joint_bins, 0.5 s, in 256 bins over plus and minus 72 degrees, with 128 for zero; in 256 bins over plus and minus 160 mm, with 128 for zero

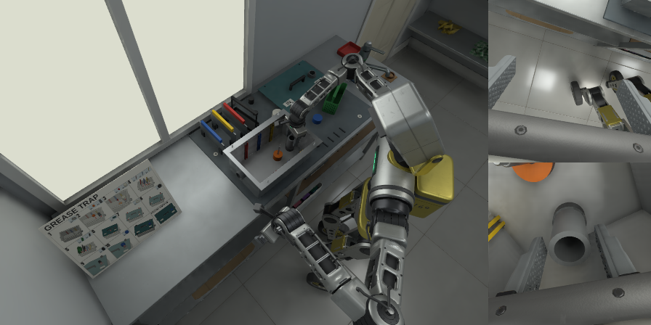R joints 91 50 -107 111 85 -75 16, 408 -207 98, 0 0 -100, 70 -71 0, 53. L joints -14 112 20 124 110 -64 14, 382 291 263, 24 -19 -95, -43 -90 7, 110. Torso joints 470. Base. Camera 372 624 1219, 16 -49 -86, -95 -33 1

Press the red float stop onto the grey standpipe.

134 130 132 131 134 121 127 123 128 128 128 128 128 128 128 255 128 128 128 128
